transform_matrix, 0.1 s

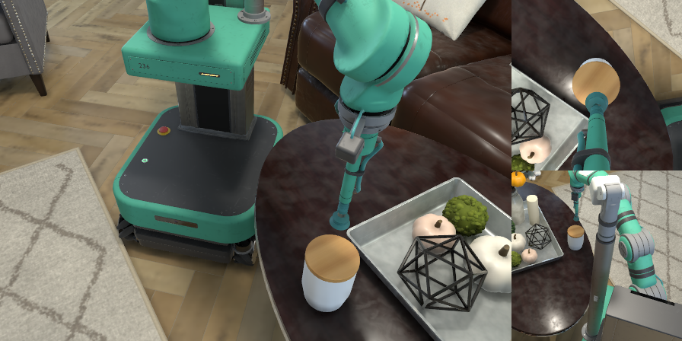R 566 459 701, 0 0 -100, 0 -100 0, 40. Camera 1017 426 1231, -70 -16 -69, -23 97 0
matrix: 1.000 0.001 -0.001 0.566 0.001 -1.000 -0.004 0.459 -0.001 0.004 -1.000 0.701; gripper: 0.040

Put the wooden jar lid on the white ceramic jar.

done
